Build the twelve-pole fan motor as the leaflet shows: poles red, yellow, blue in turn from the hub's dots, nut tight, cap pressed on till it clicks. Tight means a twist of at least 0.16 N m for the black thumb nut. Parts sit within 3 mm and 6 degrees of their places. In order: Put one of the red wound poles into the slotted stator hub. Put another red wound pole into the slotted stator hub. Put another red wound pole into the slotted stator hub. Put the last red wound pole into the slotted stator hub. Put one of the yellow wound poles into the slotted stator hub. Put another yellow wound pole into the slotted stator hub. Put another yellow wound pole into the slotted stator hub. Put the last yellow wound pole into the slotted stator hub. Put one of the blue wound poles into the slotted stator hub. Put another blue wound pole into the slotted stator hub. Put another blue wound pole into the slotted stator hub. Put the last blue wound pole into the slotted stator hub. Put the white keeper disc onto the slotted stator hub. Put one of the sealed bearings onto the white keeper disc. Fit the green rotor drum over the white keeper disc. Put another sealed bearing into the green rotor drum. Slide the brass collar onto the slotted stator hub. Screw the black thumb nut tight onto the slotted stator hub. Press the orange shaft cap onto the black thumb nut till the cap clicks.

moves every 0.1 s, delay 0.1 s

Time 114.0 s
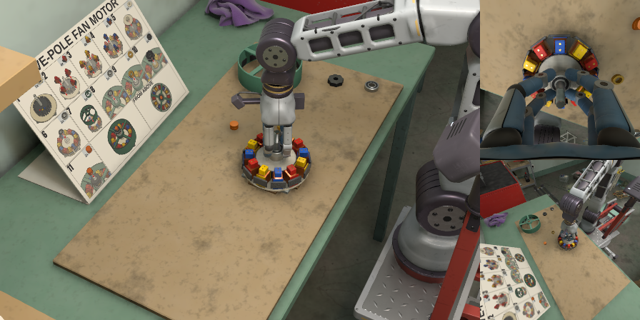C544 R517730496501600499497501600013t519487646i518516646m482515646r482486646e607645479

R500484500t500495500i500505500m500505500r500495500
R500479500t499489501i500510500m500510501r500489500
R500476502500499500500t499485500i500514499m500516500r500484499
R499475507500498500500t499487500i500513500m500514500r500486500
R499476522500494500500t500489500i500511500m500512500r500488500
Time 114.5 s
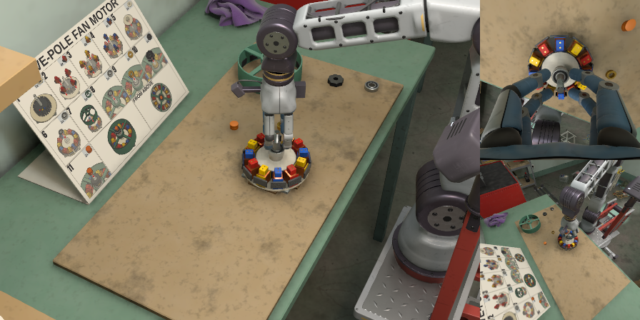C544 R517721496501600499496501600037t519474646i518526646m482527646r482474646e609645479

R499478539500489500500t500490501i500510501m500510501r500490501
R499485553500485500500m500506500
R499490561501482500500t500496500i500504500m500503500
R499496565501481500500
R499499567501481500500
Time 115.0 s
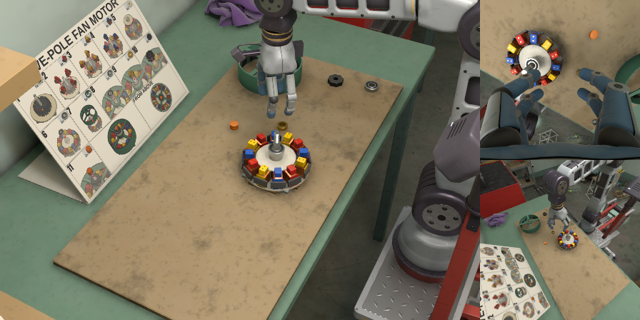C544 R517712520500600499473501596060t518462647i518538647m482538646r482462647e601646482

R499502567501481500500
R499503566501480500500
R498506566501480500500
R498508566501481500500
R498512565501481500500
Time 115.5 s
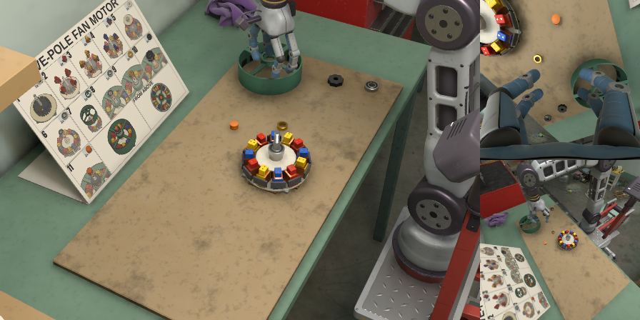C544 R516714554500600499442501581060t518462647i518538646m482538646r482462647e587649496

R499516562501482500500
R499522552501485500500
R499525539501489500500
R499522522501493500500
R500516509
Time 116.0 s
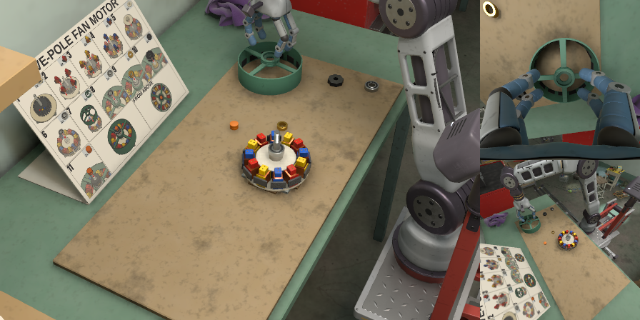C544 R516723580500600499423501564060t518462647i518538646m482538646r482462647e579654511

R500508501
hold
hold
hold
hold
R500504500t500502500i500498500m500498500r500502500
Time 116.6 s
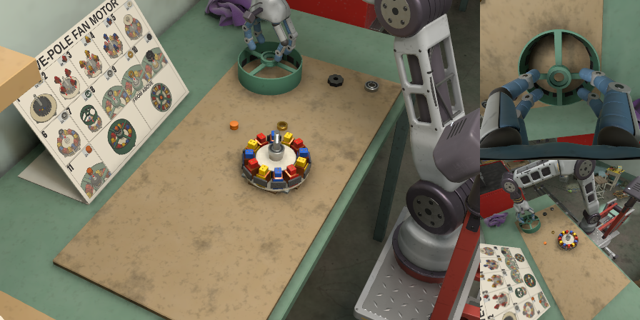C544 R516727581500600500422500563060t518462647i518538646m482538646r482462647e579654511

R501508500t500505500i500495500m500495500r500505500
R501513500500500501500t500509500i500491500m500491500r500509500
R501515500t500510500i500489500m500489500r500511500
R501514500t500511500i500488500m500488500r500512500
R501510500t500511500i500488500m500488500r500512500
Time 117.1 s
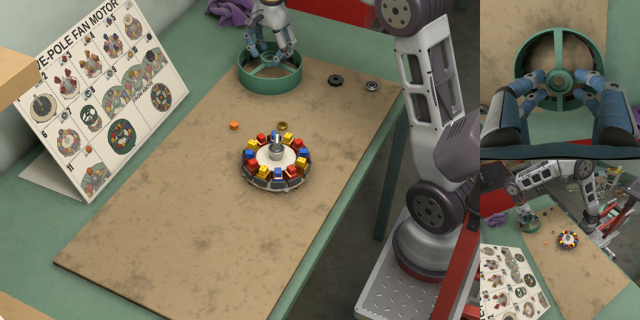C544 R516733581500600500422500563038t518473647i518527647m482527647r482473647e579654512

Rt500503499i500497499m500497499r500504499
Rt500507498i500490497m500491497r500511497
Rt500513495i500481493m500482493r500519492
Rt500511496i500484495m500484495r500516494
hold
hold
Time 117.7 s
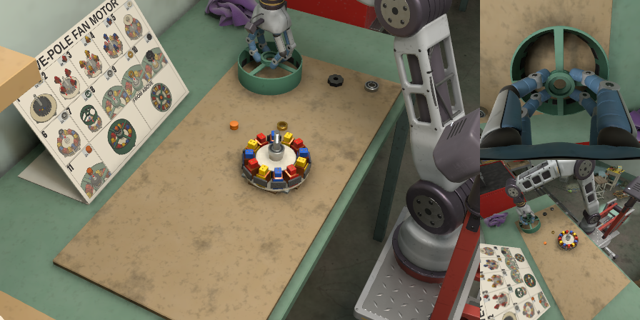C544 R516734581500600500422500563029t519478646i518523646m482522646r482478646e579654512

R500499500m500486496
R500497500
R500494500
R500490499t500511496i500484494m500485494r500516494
R500481492500498500500t500512496i500481493m500482493r500519493
R500473482500494500500t499514495i500478492m500479492r500521492
R500465467500489500500t499515495i500477491m500479492r500522491
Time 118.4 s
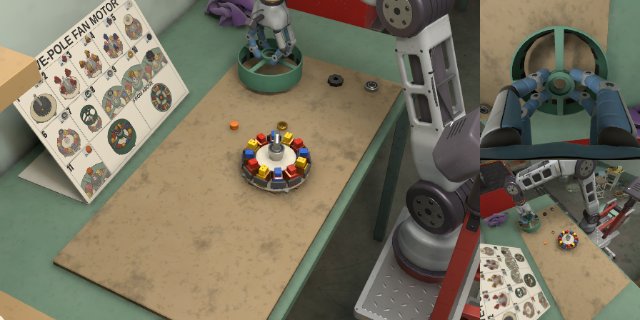C544 R516727578500600500420500560029t519478646i518522646m482522646r482478646e580653509

R500465456500486500500
R500468447500483500500i500478491
R501473444499481500500
R501476441499481500500
R501477441499481500500
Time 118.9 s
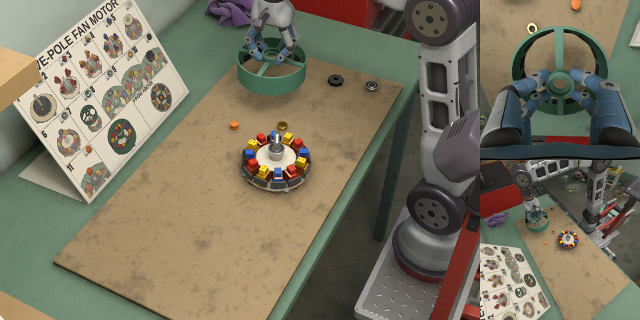C544 R517713552500600500406500534028t519478646i518522646m482522646r482478646e591647493

R500479440500480499500
R501481440500480499500
R501483439499480500500
R501484439499480500500
R500487439499480500500
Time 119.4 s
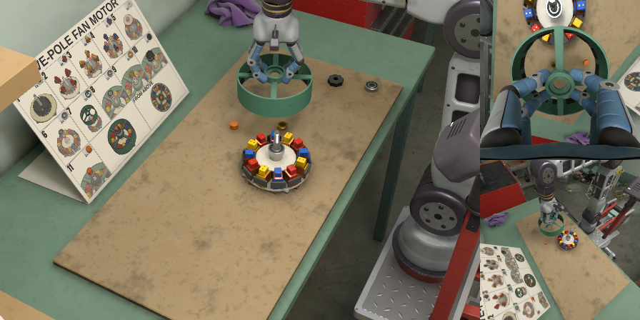C544 R517704521500600500400500499028t519478646i518522646m482522646r482478646e603645481

R500491440499480500500
R500499447499482500500
R500508458499486500500
R500516475499492500500
R499520488499496500500
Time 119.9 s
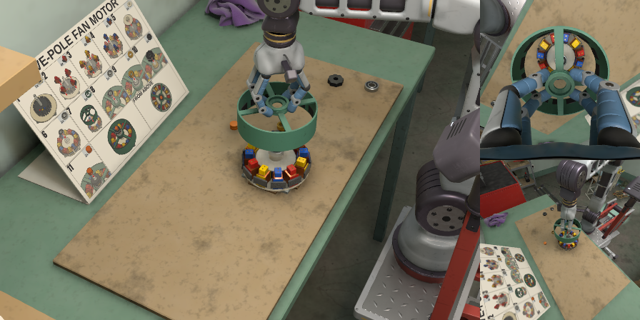C544 R517706497500600500404500472028t519478646i518522646m482522646r482478646e610645479

R499521497
R500520499
R500515500
R500509500
R500504500
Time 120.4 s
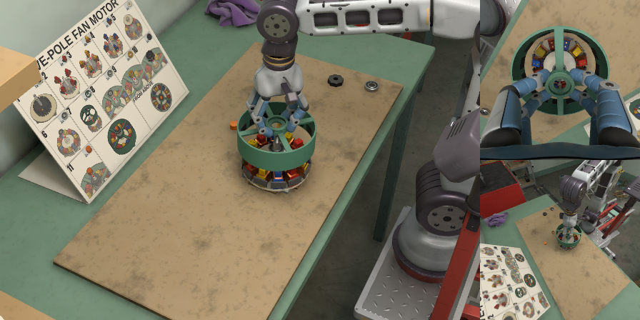C544 R517715496500600499404500471028t519478646i518522646m482522646r482478646e609645479

hold
hold
hold
R501500500
R501503500501501500500
R501511500
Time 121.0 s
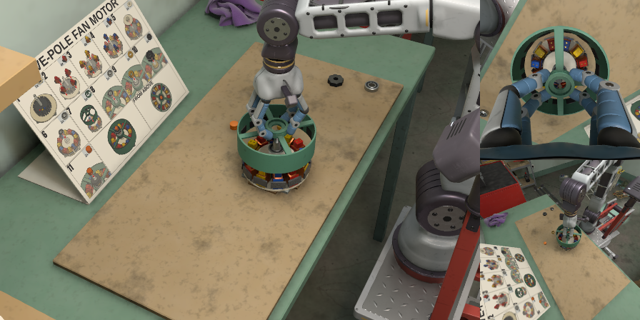C544 R517717496500600500404500471028t519478646i518522646m482522646r482478646e610645479

R501518500
R501523500
R501523500
R500519500
R500512500
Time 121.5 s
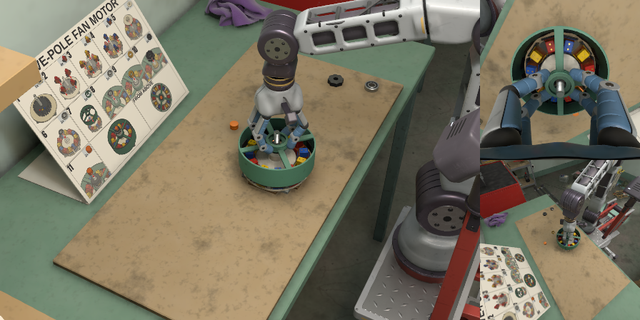C544 R517728496500600500404500472028t519478646i518522646m482522646r482478646e608645479

R500505500
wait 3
R500499500t500508498i500488497m500489497r500511497
Rt500500499i500499500m500499500r500501500
R500498500t500499500i500501500m500501500r500499500
R500498500
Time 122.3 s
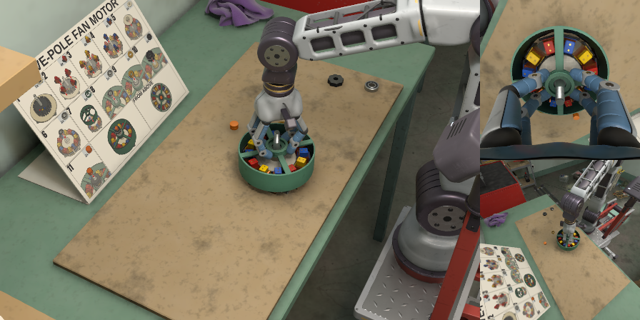C544 R517730496500600500404500472032t519476646i518524646m482523646r482477646e608645479

R500495500t499500500i500500499m500501500r500500499
R500490500t500499500i500500499r500500499
R500484500t500496500i500504500m500505500r500495500
R501479500t500494500i500506500m500506500r500494500
R503475503t500496500i500505501m500505500
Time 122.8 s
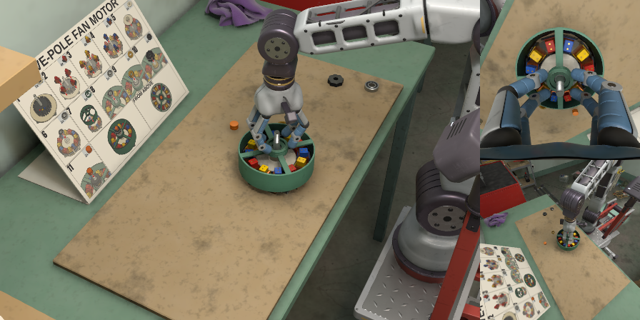C544 R518724496500600500404500472039t519472646i518527646m482527646r482473646e609645479

R506472508
R516472519
R526474531
R535481541
R540489546r500500501
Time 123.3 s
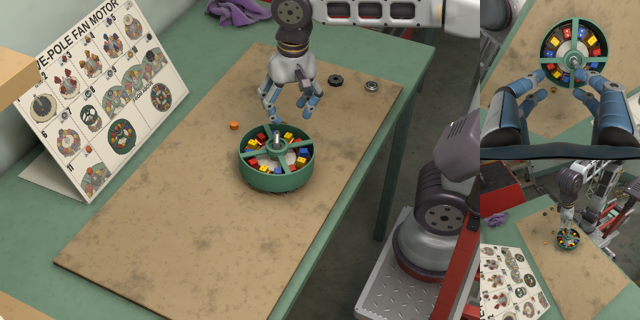C544 R527711508500600500404500472044t519470646i518530647m482530646r482470646e616646476

R543497549
R542502550
R542506550
R542509550
R543512550
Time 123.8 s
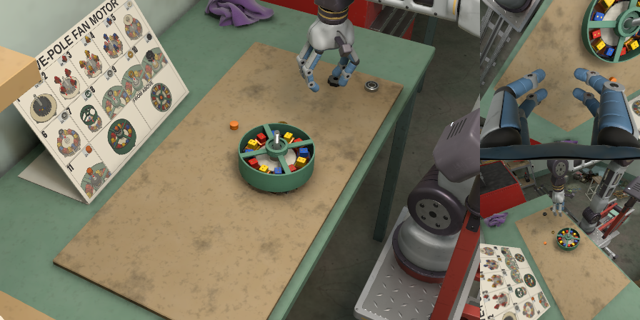C544 R549711533499600499404499472044t519470646i518530647m482530646r482470647e618647469

R542515549
R541519548
R540523547
R539528546
R536533542
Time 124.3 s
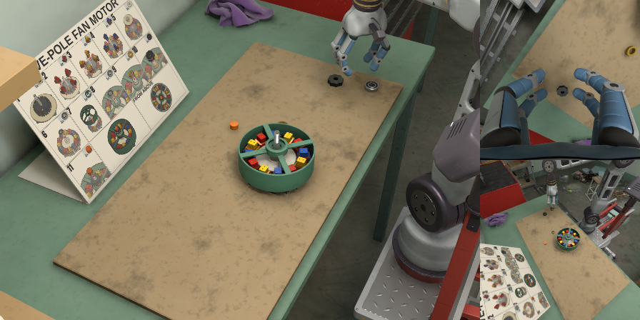C544 R569721557499600499404499472044t519470646i518530647m482530646r482470647e610646472

R528537533500501499500
R520537523
R511530513501500499500
R504519505
R500509501
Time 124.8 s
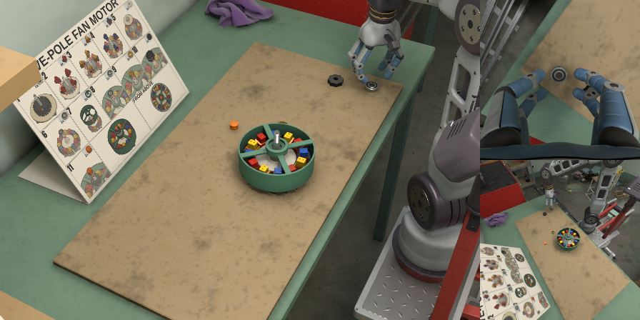C544 R578736567500600499404500472044t519470646i518530647m482530646r482470647e606645482

R500503500
hold
hold
R500504500t500503500i500496500m500497500r500504500
R500508500t500504500i500495500m500495500r500506500
R501514500t500504500i500495500
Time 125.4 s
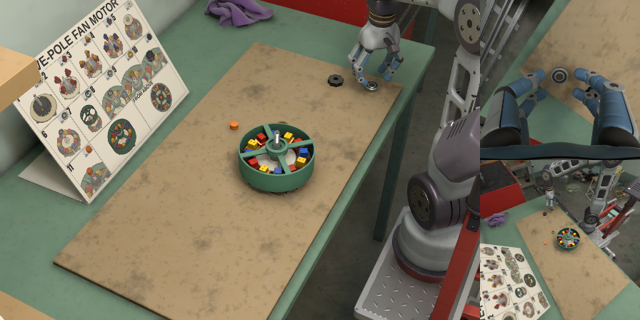C544 R579738567500600500404500472041t519472646i518528647m482529646r482471647e606645482

R501516500t500504500i500495500m500495500r500506500
R501514499t500504500i500495500m500496500r500506500
R500509500t500504500i500495500m500496500r500506500
R500505500t500504500i500495500m500496500r500506500
Rt500504500i500495500m500496500r500506500
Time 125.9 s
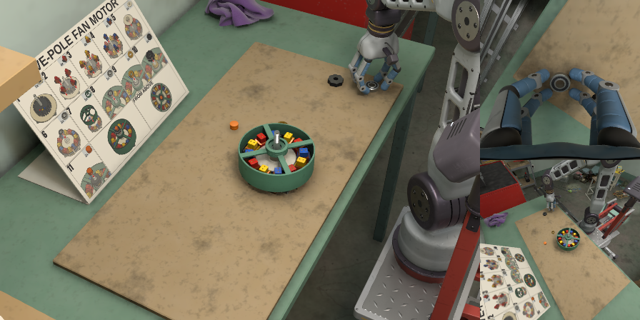C544 R579744567500600500404500472027t519478646i518521647m482522646r482480647e605646484

Rt500504500i500495500m500496500r500506500
Rt500504500i500495500m500496500r500506499
Rt500504500i500495500m500496500r500507499
Rt500504500i500495500m500496500r500507499
Rt500499500i500499499m500496500r500506499
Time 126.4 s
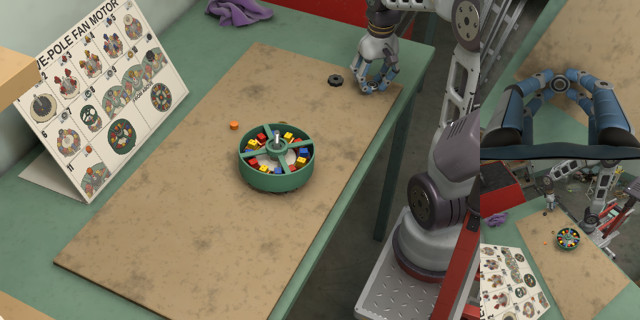C544 R579744567500600500404500472016t519484646i518515647m482517646r482483647e605646484

Rt500502499i500496498m500497499r500505498
R500501500t500506498i500489496m500491497r500511496
R499499500t500511496i500484494m500486494r500517493
R499495499t500511496i500484494m500485494r500518493
R498490498
